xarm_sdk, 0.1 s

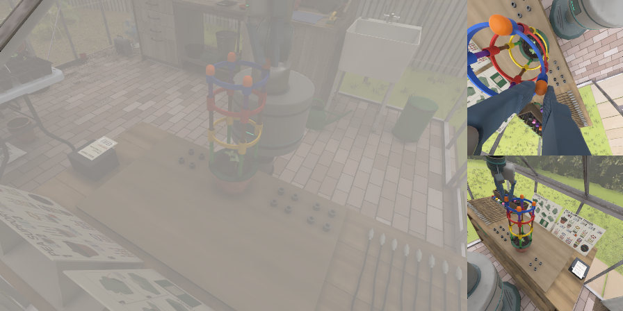R 332 200 1270, 12 23 -97, -85 53 2, 19. Base. Camera 885 570 1533, -57 -49 -66, -68 73 4
arm.set_servo_cartesian([332.0, 200.2, 1270.4, 178.7, 14.9, -122.4])
arm.set_gripper_position(180)
base.move(0.0, 0.0, 0.0)

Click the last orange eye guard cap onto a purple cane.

arm.set_servo_cartesian([331.9, 199.7, 1268.4, 178.6, 14.9, -122.4])
arm.set_gripper_position(0)
base.move(0.1, 0.3, 0.0)
